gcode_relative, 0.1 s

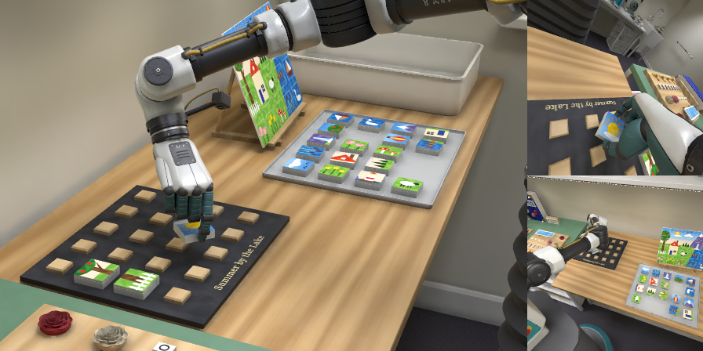R 253 -610 70, 0 0 -100, 38 93 0, 29, tips 15 16 124, 15 77 125, 6 45 63, -10 43 56, -22 42 51. Base. Camera 1066 201 686, -70 -58 -42, -65 76 3

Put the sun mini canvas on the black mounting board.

G91 G1 X0.0 Y0.0 Z0.0 A0.0 B0.0 C0.0 S14.5
M100 (base) 0.5 0.3 0.2
